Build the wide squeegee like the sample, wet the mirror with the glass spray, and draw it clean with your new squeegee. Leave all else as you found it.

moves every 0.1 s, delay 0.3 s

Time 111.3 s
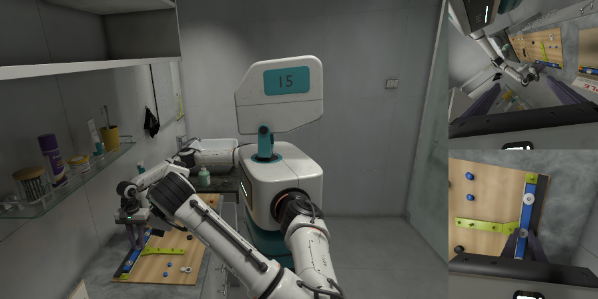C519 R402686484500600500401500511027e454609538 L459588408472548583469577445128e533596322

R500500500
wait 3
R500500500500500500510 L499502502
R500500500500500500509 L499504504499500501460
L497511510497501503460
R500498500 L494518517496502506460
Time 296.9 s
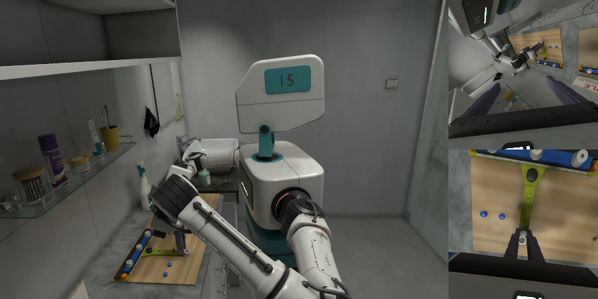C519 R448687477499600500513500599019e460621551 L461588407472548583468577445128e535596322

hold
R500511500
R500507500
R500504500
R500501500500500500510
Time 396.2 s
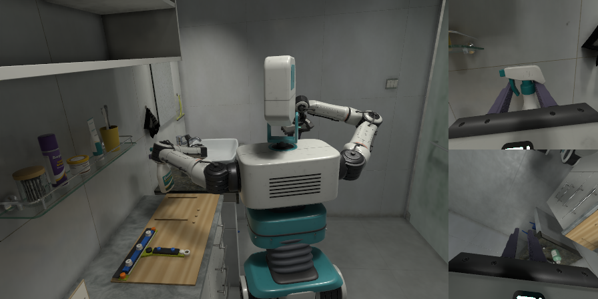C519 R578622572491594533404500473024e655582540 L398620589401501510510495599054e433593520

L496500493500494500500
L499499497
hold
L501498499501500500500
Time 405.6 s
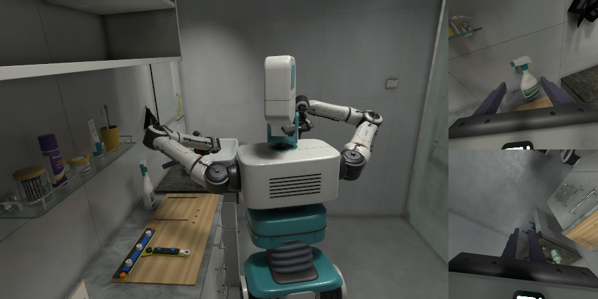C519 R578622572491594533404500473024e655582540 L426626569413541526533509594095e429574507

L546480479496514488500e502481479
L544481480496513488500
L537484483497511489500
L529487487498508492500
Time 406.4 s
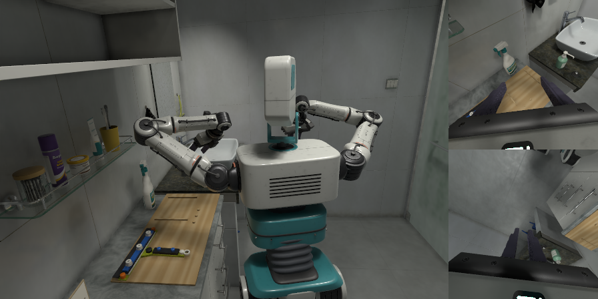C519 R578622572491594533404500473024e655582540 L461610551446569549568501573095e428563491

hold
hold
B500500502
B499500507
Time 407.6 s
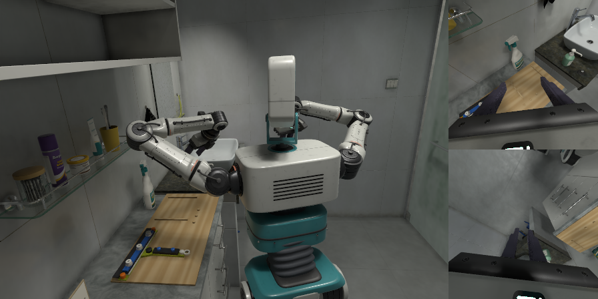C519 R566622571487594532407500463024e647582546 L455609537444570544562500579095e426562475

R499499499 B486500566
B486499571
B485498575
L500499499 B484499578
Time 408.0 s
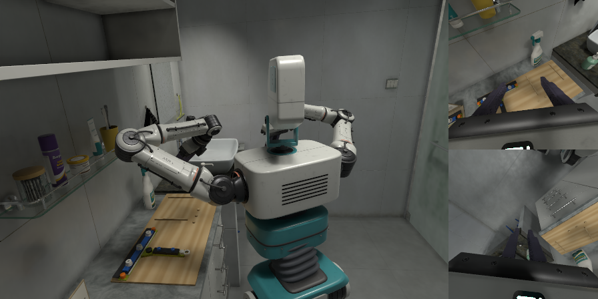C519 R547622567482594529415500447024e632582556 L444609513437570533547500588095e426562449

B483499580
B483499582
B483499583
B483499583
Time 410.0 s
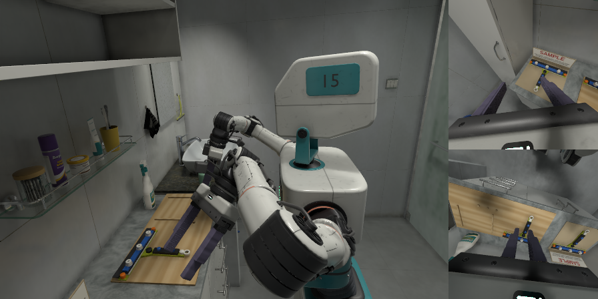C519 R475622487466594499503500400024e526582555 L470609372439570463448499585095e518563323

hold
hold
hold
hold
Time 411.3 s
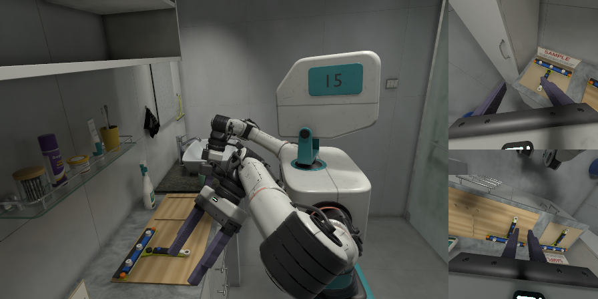C519 R478624472473594480509482402024e521585552 L472609369441570461445500584095e524562321

R514488450476500489500e493520497
R512484453475501488500e494521497
R509480457475502488500
R506476461476504488500
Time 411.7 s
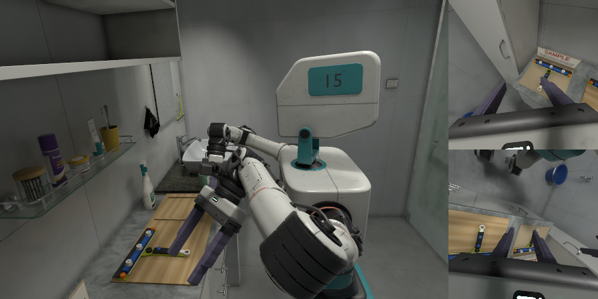C519 R483624451485587452509453412050e517593550 L472609369441570461445500584095e524562321

R503473464476505487500
R499471468477506487500
R494471473477508487500
R490470478478509486500
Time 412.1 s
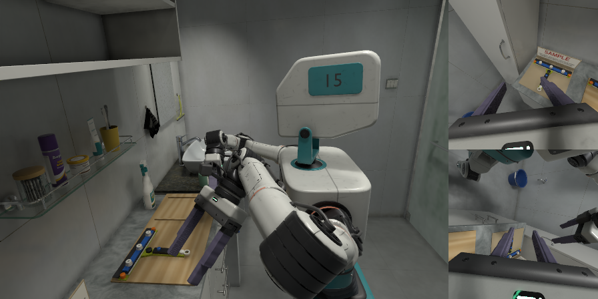C519 R487615430497562422493422438050e514601548 L472609369441570461445500584095e523562321

R486471482478509486500
R482472486479510486500
R478474490480511486500e500507498
R474477495481512485500
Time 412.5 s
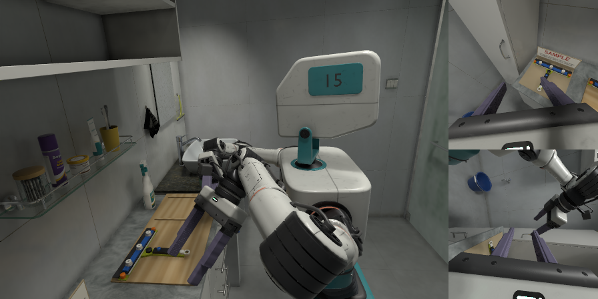C519 R485602417496532405471409470050e512610546 L472609369441570461445500584095e523562321

R471481499483513486500
R474487502486511488500
R478491503489509490500
R482493502491507491500e503458506 Le500500500
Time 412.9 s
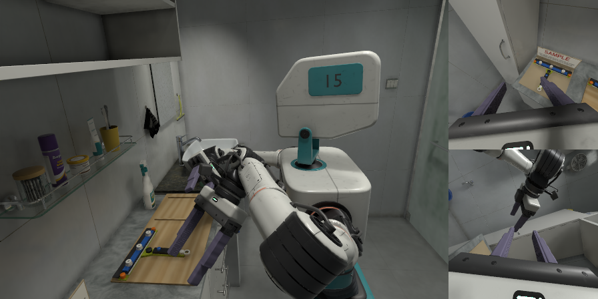C519 R475591413484505401449414504050e512614545 L472609369441570461445500584095e524562321

R479494505490508491500e506438505
R468496512488513487500e506442499
R460499518487516485500e503460493
R458506520487517484500
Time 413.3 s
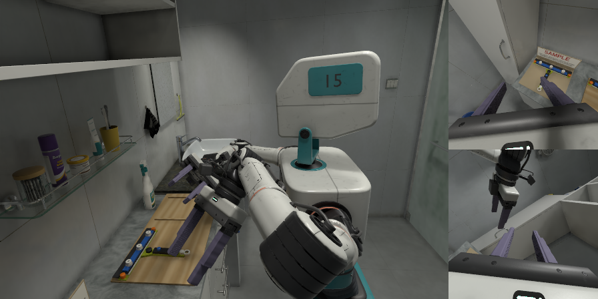C519 R467587414472492404439424525050e513604547 L472609369441570461445500584095e524562321

R459511522488518484500
R461516524489518483500
R463521527490518483500
R465527529491519484500
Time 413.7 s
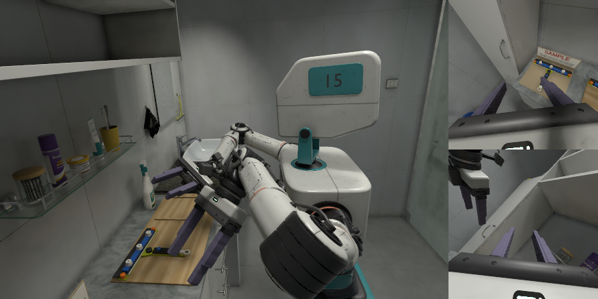C519 R451586421449481416434447553050e514586545 L472609369440570461445500584095e524562321

R469532531492519484500
R472536532493519483500e495500493
R476539534493519483500e495500493
R481542535495519484500
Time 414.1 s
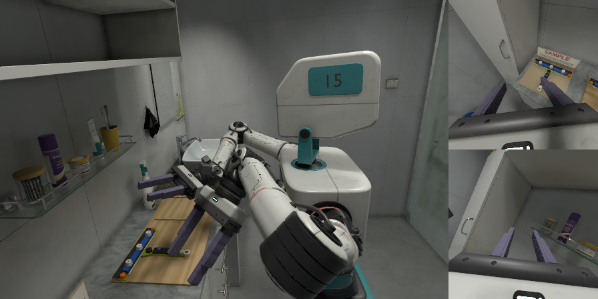C519 R434595433424485437442473576050e512585543 L472609369441570461445500584095e524562321

R486545537496519484500
R491546537497520484500
R496547537498519484500
R501547537500519484500e495504494
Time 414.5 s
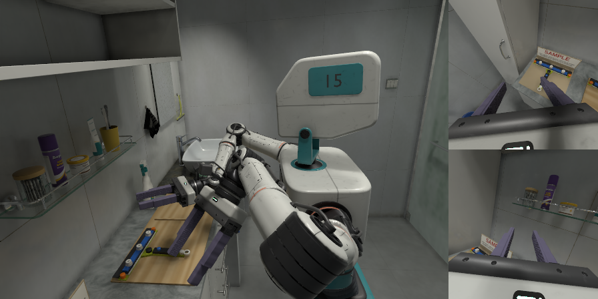C519 R424612448408501462462494592050e510586540 L472609369441570461445500584095e524562321

R505547537501518484500e495502492
R509544534501517485500e495505493
R510538530501515487500
R510530524502512490500
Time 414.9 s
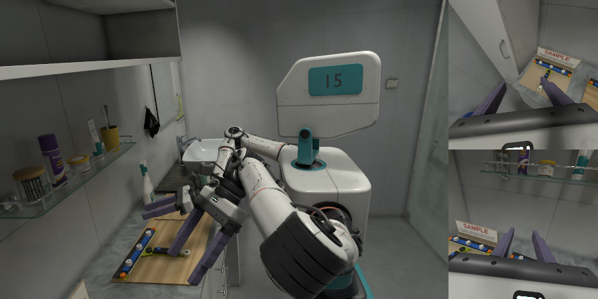C519 R422633464403523489489503599050e508589538 L472609369441570461445500584095e524562321

R507521517502509493500
R504512509501505496500
R502505504
hold
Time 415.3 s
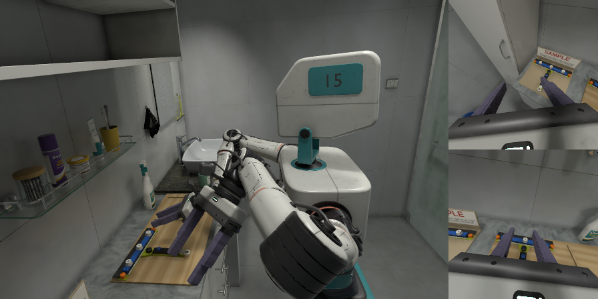C519 R427649477409541510512501599050e506592537 L472609369441570461445500584095e524562321

hold
hold
R499504499
R498510500
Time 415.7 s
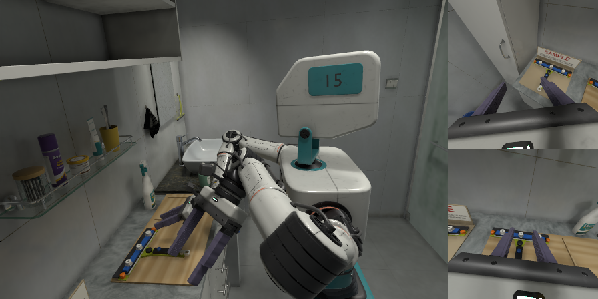C519 R428653480411544515516500599050e506593536 L472609369441570461445500584095e524562321

R497519500
R496527500
R495532500
R494532500
R495531500
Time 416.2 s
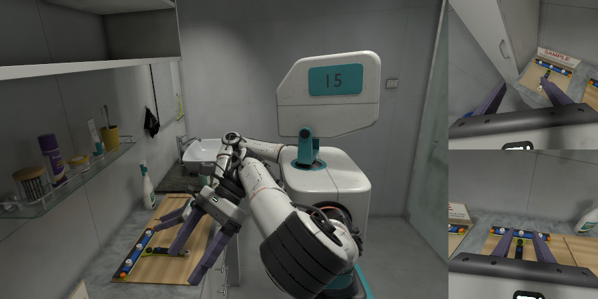C519 R427657480411544515516500599050e505596536 L472609369441570461445500584095e524562321

R495530500e496515492
R494528500
R493525501
R494523501
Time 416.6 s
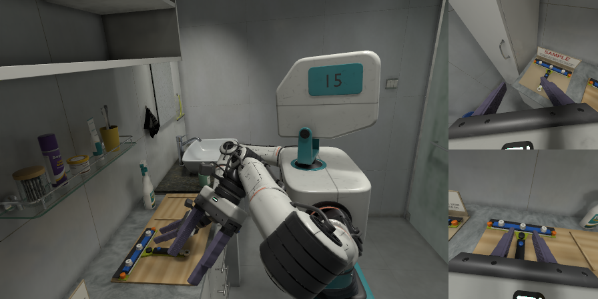C519 R425671480411544515516500599050e503604533 L472609369441570461445500584095e524562321

R495520501
R496516500
R498512500
R500508500
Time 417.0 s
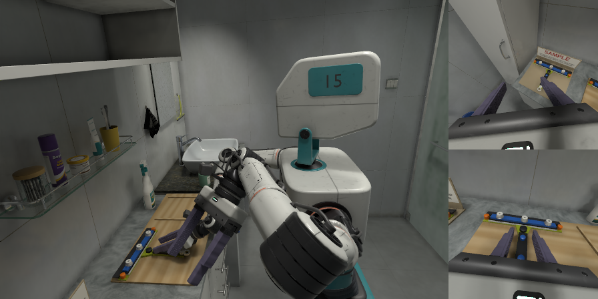C519 R422682480411544515516500599050e502611530 L472609369441570461445500584095e524562321

R500505500
hold
hold
R500500500500500499460
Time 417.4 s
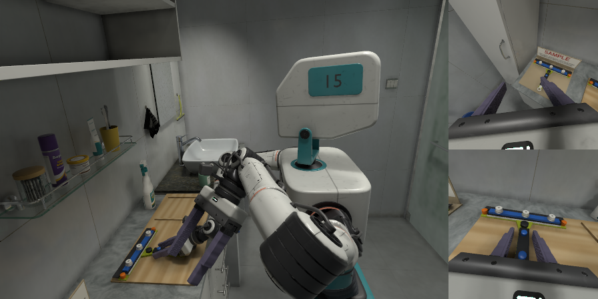C519 R421688480411544515516500599050e502615528 L472609369441570461445500584095e524562321

R500500501500500500460
R500500500500500500460
hold
R500500500500500500460
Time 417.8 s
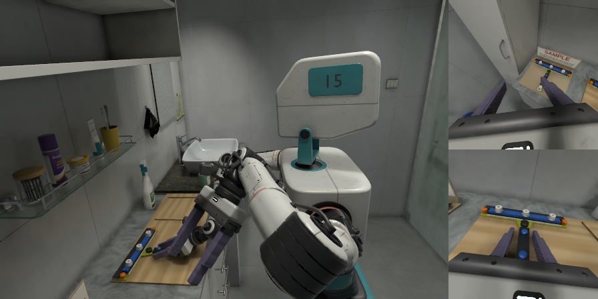C519 R421688480411544514516500599050e502615528 L472609369441570461445500584095e524562321

R500500500500500500473
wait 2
R500499500
R500497500
R500493500
R501487500
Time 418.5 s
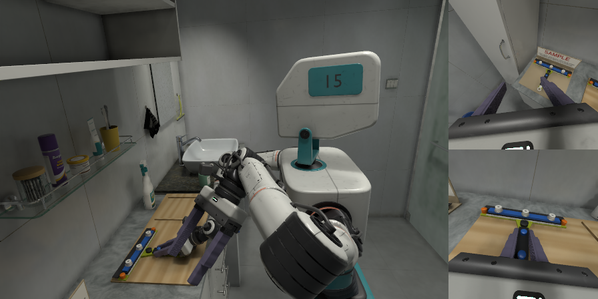C519 R421688480411544515516500599027e502615528 L472609369441570461445500584095e524562321

R502477500
R504470500
R506463500500500502500e502479507
R508460500499501503500e503476510
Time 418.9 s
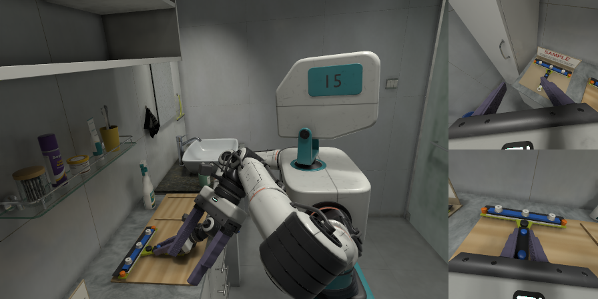C519 R421685480412545514516500599027e502613529 L472609369441570461445500584095e524562321

R508456502496501505500e507479513
R507454506492502507500e511483519
R506453510487504510500e514487523
R505450513484504513500
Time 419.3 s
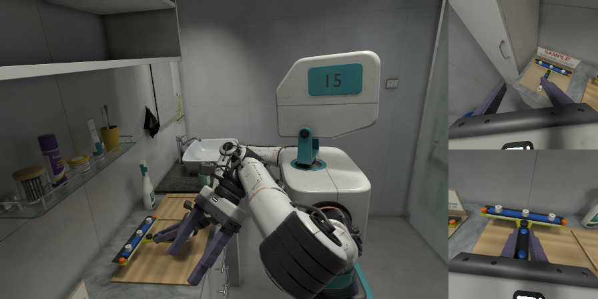C519 R424669480411543514517502599027e503604533 L472609369441570461445500584095e524562321

R505450516482505515500
R505449519480506516500
R506450520480506517500
R508451522480505517500
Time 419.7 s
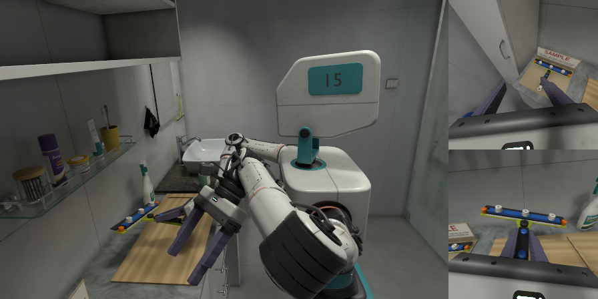C519 R427648485406532511520524595028e510598543 L472609369441570461445500584095e523562321

R510452524480505516500e522500521
R512452527481506515500e522498519
R514452529481506515500e524500520
R516454531481505516500e525502518
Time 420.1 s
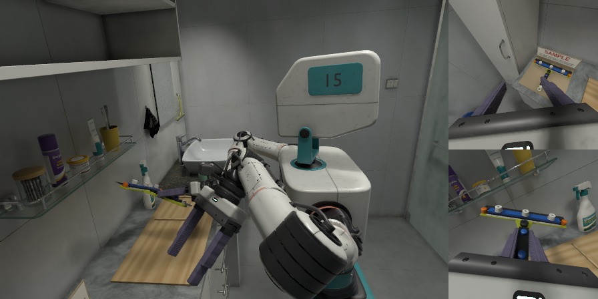C519 R430630493402514512518553583028e519599553 L472609369441571461445500584095e523562321

R516456532482505516500e524500516
R515459530483505514500
R513464524486504512500
R510473518490503509500
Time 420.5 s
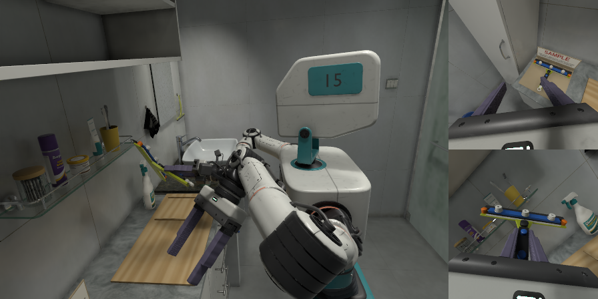C519 R437607507402494520507580559028e530599562 L472609369441570461445500584095e524562321

R506483511494502506500
R503491506497501504500
hold
hold
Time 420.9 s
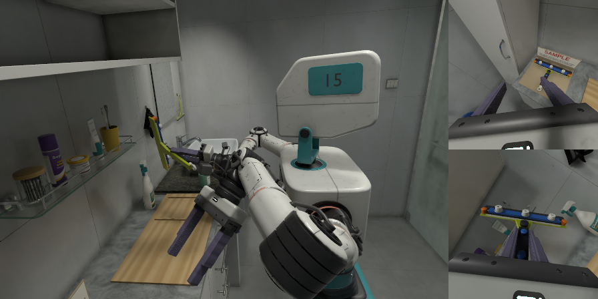C519 R442594516405485527498590543027e538599566 L472609369441570461445500584095e523562321

hold
B500500501
B499500505
B498500512
B497500518
B497500524
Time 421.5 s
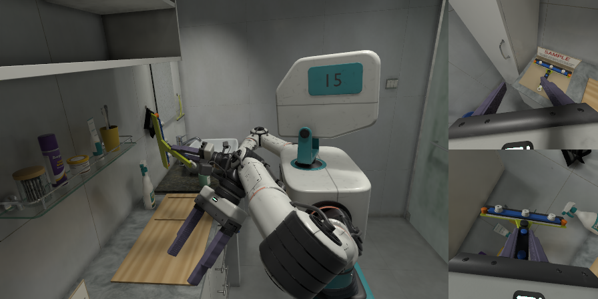C519 R443592518406483528496591540027e539599567 L472609369441570461445500584095e524562321

R500498499 B496500530
B495500537
L501500499 B493500542
B493499547
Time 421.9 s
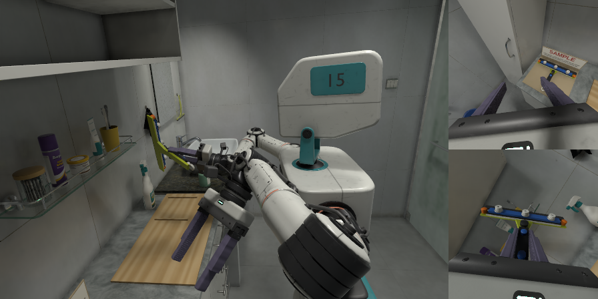C519 R440592511404483523494591540027e533599564 L477609363443570458441500581095e531562318

B492499552
R500499499 B492500557
L501500499 B491500561
B490499565
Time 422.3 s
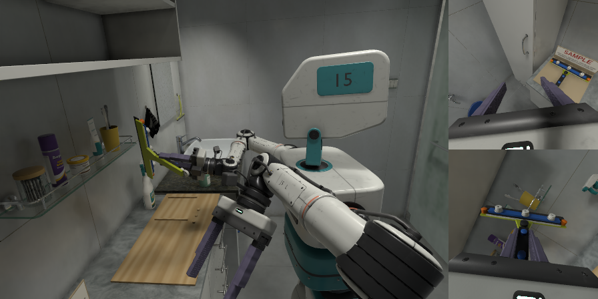C519 R434592493402483511489591539027e520599558 L490609351448570451431500573095e548562313

B490499569
B489499573
B489499576
B488499578
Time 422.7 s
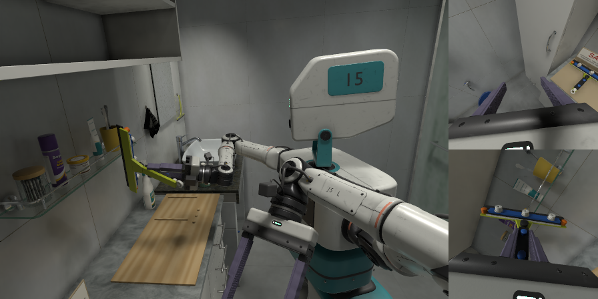C519 R430592465402483493482591536027e502599545 L510609336458571443419500559095e576562309

B488500580
R501499500 B488500582
B488499584
B488498585
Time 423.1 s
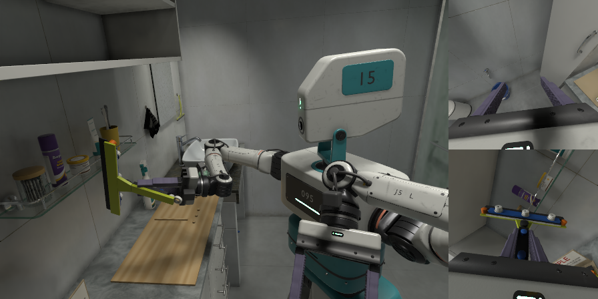C519 R432592431406483471474591531027e484599525 L540609324472571435408500539095e609562312

B487499585
B487499585
B488499584
B488499583
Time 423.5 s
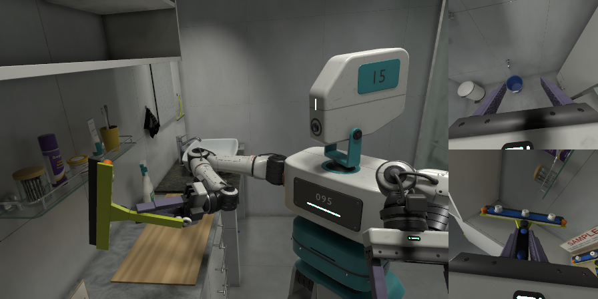C519 R443592394416483448467591524027e470599498 L574609318489571430401499514095e645563324

B488499581
B488499580
B489499577
B489500574
